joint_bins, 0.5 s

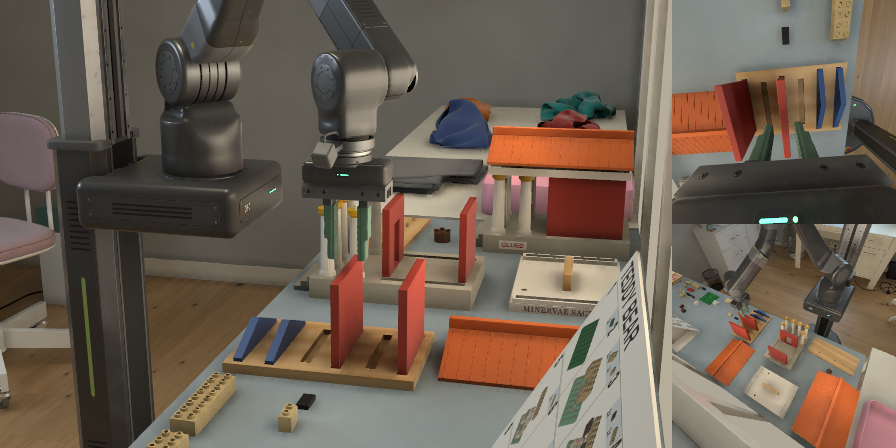R joints 39 51 81 0 49 50, 439 -392 154, 0 0 -100, -100 -2 0, 29. Torso joints 541. Base. Camera 757 -1552 521, -27 93 -27, 96 27 -1

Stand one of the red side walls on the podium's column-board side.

128 132 127 130 127 128 68 128 128 128 128
